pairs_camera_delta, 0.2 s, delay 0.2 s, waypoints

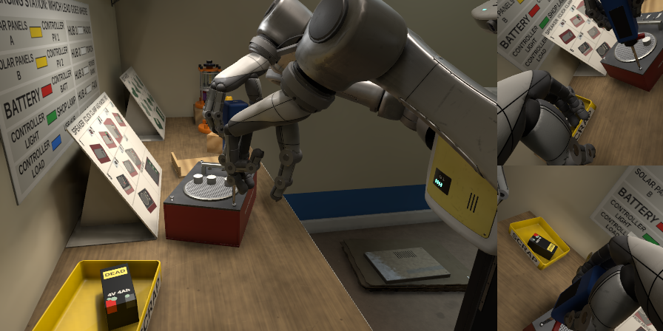R -26 -70 691, -2 94 34, -93 11 -35, 36, tips 14 23 134, 24 75 135, 7 75 135, -12 75 131. L 18 29 497, -2 93 36, 85 20 -48, 33, tips 15 -26 134, 26 -76 135, 7 -76 135, -11 -44 71. Base. Camera 1271, 2 -93 -36

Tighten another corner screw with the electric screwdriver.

R: position x=-30 y=-19 z=-7 rotation rx=+0.0 ry=-0.2 rz=-0.1 grip=-14 thumb thumb_x=+5 thumb_y=+45 thumb_z=-18 index index_x=-2 index_y=-24 index_z=-8 middle middle_x=-1 middle_y=-15 middle_z=-5 ring ring_x=+0 ring_y=-7 ring_z=-2 | L: position x=+0 y=+0 z=+0 rotation rx=-0.1 ry=+0.4 rz=+0.0 grip=+1 thumb thumb_x=+0 thumb_y=+0 thumb_z=+0 index index_x=+0 index_y=+0 index_z=+0 middle middle_x=+0 middle_y=+0 middle_z=+0 ring ring_x=+0 ring_y=+0 ring_z=-1 | base forward=+0 left=+0 turn_left=+0.0
